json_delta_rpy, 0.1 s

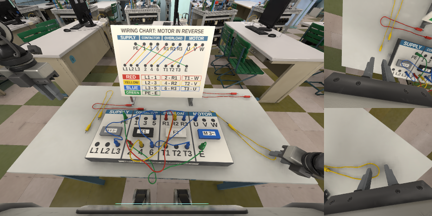R 249 -488 18, 40 -14 -91, -59 -79 -13, 36. L 410 400 215, -1 0 -100, 0 -100 0, 21. Base. Head 0 50. Camera 117 1 496, 64 0 -77, 0 -100 0

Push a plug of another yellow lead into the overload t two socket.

{"right": {"grip": 0.33}}
